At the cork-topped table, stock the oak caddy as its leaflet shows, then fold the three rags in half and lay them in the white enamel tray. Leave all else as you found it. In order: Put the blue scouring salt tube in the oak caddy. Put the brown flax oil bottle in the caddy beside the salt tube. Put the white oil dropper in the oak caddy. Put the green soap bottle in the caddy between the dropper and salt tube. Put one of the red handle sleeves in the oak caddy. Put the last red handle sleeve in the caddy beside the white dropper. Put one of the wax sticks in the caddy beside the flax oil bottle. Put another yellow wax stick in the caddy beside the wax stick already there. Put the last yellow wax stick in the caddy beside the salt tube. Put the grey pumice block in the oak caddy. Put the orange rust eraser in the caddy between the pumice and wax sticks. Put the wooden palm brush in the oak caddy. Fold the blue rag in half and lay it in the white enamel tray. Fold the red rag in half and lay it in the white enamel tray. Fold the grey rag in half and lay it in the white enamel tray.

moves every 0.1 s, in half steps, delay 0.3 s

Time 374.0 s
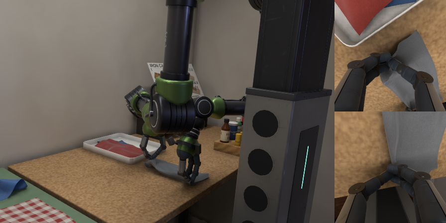C511 R525600480511598515558481579000t500497641i512503643m488506645e608534519 L492597519498600499595502533000t500505642i512493645m488493644e506538432

L480482483503474494500t500487493
L482486481503476494500i500512495m500512495
L485490484503480494500
L489494489503486497500
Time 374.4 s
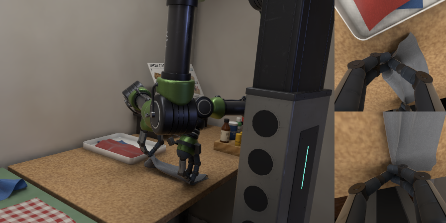C511 R525600480511598515558481579000t500497641i512503643m488506645e608534519 L490592517500600500590500544000t500504642i512493645m488492645e507538429

L493496493501490499500t500486493
hold
hold
hold
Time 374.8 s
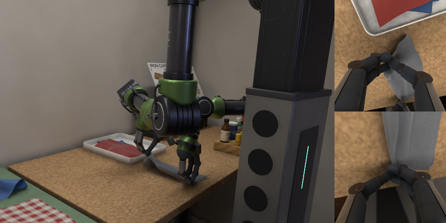C511 R525600480511598515558481579000t500497641i512503643m488506645e608534519 L487591515503600502584497554000t500505642i512493645m488493645e508538427

L500500497500502500500
L499500496499506501500
L497500494500510503500
L496500493499516504500
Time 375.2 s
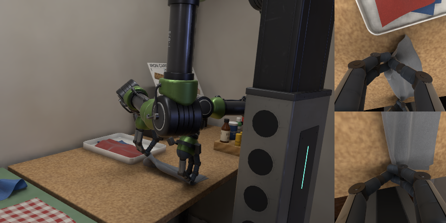C511 R525600480511598515558481579000t500497641i512503643m488506645e608534519 L487591515503600502584497555000t500504642i512493645m488493645e509537427

L494500491497522506500
L494500489496528507500
L493500487497532508500
L493500487497536508500
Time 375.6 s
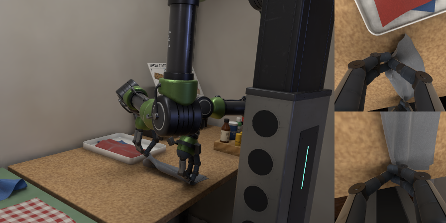C511 R525600480511598515558481579000t500497641i512503643m488506645e608534519 L486591514501600501588499548000t500504642i512493645m488493645e508538427

L493500487497536508500
L493500487496536510500
L492500486496534510500
L492500486498534510500
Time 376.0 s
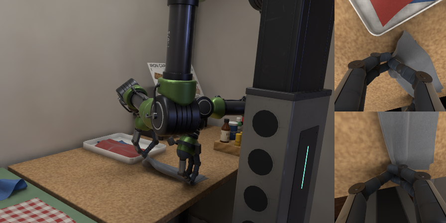C511 R525600480511598515558481579000t500497641i512503643m488506645e608534519 L485591512496600499595504531000t500504642i512493645m488493645e507538429

L492500486498534510500
L492500486498534510500
L493500484498534510500i500512494
L492500486498534510500
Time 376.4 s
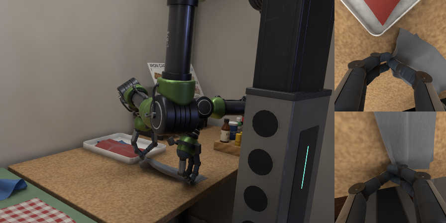C511 R525600480511598515558481579000t500497641i512503643m488506645e608534519 L483591510491600499599509512000t500504642i512493645m488493645e507538430

L493500487500532508500
L494500489501526507500
L497500491500518506500
L499500493500512503500
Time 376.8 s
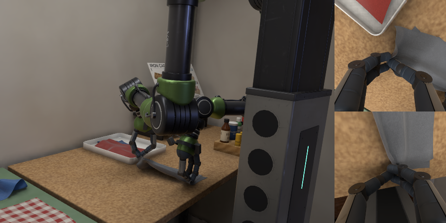C511 R525600480511598515558481579000t500497641i512503643m488506645e608534519 L482592507485599501599515493000t500504642i512493645m488493645e507538429

hold
hold
hold
hold
